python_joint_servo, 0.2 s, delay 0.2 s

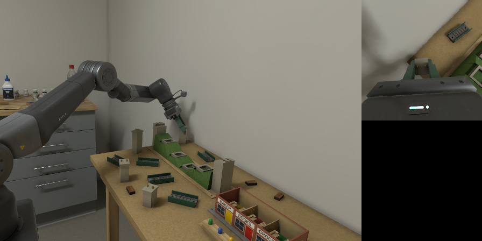R joints -32 73 26 -35 74 82, 819 274 77, 42 -38 -82, -67 -75 0, 31. Torso joints 440. Base. Camera 159 -662 419, 55 80 -26, 83 -55 6
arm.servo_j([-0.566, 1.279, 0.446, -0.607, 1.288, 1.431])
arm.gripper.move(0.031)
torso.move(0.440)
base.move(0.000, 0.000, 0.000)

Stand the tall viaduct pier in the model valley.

arm.servo_j([-0.538, 1.084, 0.744, -0.613, 1.118, 1.356])
arm.gripper.move(0.000)
